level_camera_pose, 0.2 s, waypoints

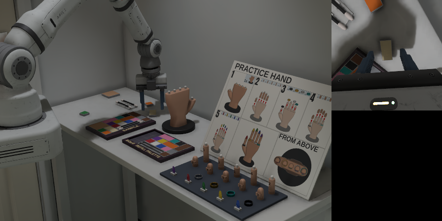R -75 705 1903, 0 100 0, 100 0 1, 59. Base. Camera 737, -1 35 93, 100 4 0
R481676726500600500600500501059 B500500500

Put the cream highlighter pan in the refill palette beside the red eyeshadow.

R481678726500600500600500501037
